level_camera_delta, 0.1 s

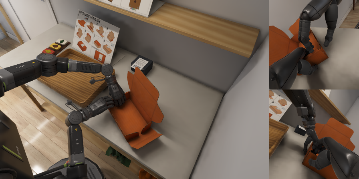R -156 823 539, 36 82 45, 67 -56 48, 35, tips 15 23 124, 22 77 125, 4 70 125, -13 71 122, -27 72 109. L -110 877 590, 1 100 0, -52 0 85, 8, tips 14 -42 123, 21 -64 125, 4 -65 124, -12 -65 121, -28 -66 109. Base. Camera 894, 1 78 62, 100 -1 0

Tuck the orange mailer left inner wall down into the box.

R504520497496501502486t500501500i499491500r500500500 L501500499500500500492t502496499i500501500m500499500r500500501l500500500 B500500500
